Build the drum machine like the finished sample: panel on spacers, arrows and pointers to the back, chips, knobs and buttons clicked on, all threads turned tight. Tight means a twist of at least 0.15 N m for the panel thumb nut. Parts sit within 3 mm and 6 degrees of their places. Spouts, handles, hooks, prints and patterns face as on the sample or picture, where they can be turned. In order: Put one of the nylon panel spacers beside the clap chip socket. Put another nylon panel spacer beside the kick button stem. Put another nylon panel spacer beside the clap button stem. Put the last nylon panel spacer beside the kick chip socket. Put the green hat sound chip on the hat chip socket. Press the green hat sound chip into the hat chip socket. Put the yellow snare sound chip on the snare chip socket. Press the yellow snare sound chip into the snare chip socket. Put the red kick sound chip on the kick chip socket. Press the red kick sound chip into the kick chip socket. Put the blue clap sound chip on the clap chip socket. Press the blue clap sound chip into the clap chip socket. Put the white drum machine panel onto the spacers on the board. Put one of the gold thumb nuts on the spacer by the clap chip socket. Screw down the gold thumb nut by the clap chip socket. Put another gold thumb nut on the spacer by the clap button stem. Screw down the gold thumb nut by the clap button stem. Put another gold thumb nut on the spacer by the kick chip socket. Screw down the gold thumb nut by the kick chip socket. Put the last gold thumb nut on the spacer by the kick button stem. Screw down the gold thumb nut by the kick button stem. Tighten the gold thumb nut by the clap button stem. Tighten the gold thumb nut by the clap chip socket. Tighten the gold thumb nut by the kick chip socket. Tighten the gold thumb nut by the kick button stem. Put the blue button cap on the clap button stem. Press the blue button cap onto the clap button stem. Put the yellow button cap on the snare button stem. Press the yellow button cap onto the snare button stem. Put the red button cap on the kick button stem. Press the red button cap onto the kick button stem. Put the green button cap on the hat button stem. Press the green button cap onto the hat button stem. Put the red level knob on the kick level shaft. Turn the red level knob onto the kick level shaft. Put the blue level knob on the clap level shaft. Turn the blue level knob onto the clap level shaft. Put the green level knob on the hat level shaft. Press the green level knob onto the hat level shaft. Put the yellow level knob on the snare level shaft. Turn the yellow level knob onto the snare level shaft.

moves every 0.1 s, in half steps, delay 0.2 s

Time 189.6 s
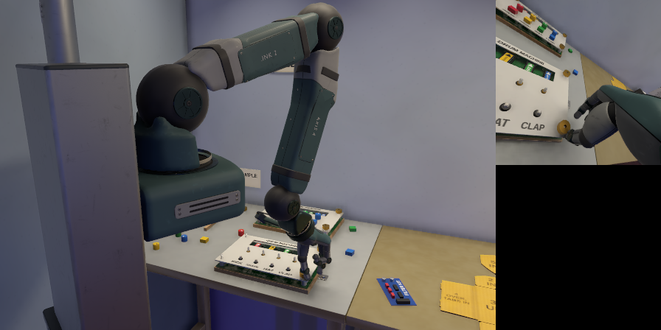C515 R535626471500600499576501565025t502516624i515568626m506544574e534488463

R464500457500504500500t512511499
R517500427500524500500t503503500
R555500446502526501500t499500500
R563502493499514502500
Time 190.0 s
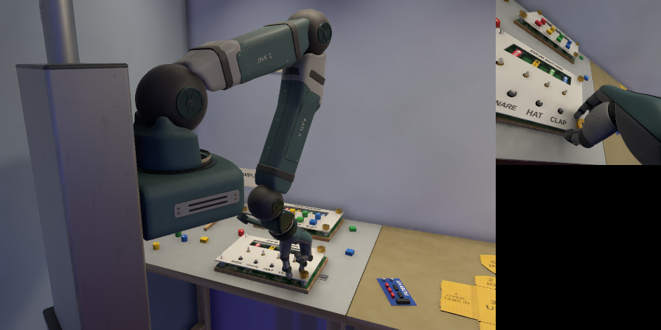C515 R532626465501600500579499562017t518527624i516574627m506544574e535490463

R553498525
R526498518
hold
hold
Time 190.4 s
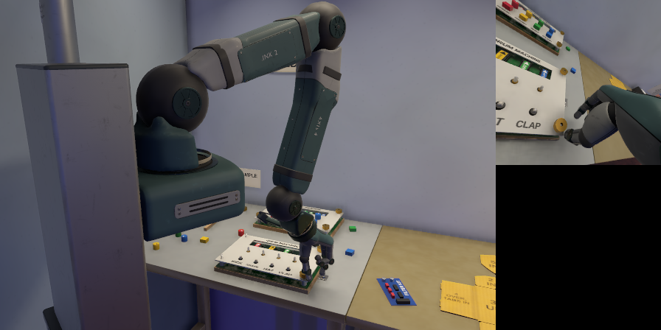C515 R541626466500600500582500557015t516526625i516568626m506544574e537487458

R500500500
R483500520501492498500
R458500553500478500500
R438500547500476500500
